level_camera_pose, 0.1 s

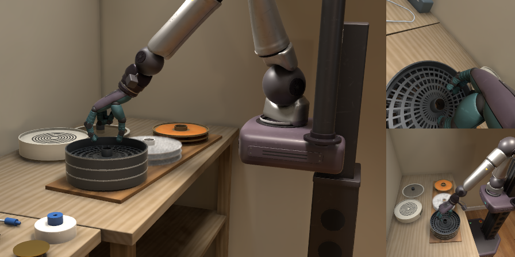R -225 356 1344, 0 100 1, -100 0 7, 52, tips 15 14 124, 24 80 125, 6 80 125, -10 40 66, -21 39 60. Base. Camera 1344, 1 24 97, 100 -2 0
R444589586500600501400500507052t500500500i500500500m500500500r500500500l500500500 B500500500

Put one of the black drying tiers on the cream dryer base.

R443591584500600501400500507052m500499500r500500499l501500499
